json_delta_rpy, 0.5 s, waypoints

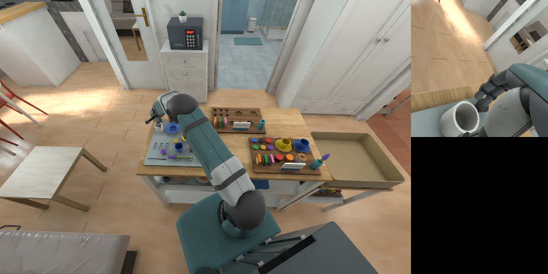R 765 155 896, 2 1 -100, 98 19 2, 57, tips 15 11 124, 21 83 125, 4 83 126. Base. Head -24 53. Camera 6 143 1644, 55 -24 -80, -40 -91 0

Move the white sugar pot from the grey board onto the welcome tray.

{"arm": {"position": {"x": 1.2, "y": -0.2, "z": -1.8}, "rotation": {"roll": 0.1, "pitch": 0.2, "yaw": 0.1}, "thumb": {"thumb_x": 0.1, "thumb_y": 0.0, "thumb_z": 0.0}, "index": {"index_x": 0.0, "index_y": 0.2, "index_z": 0.0}, "middle": {"middle_x": 0.0, "middle_y": 0.1, "middle_z": 0.0}}, "base": {"forward": 9.1, "left": 0.0, "turn_left": 0.0}}
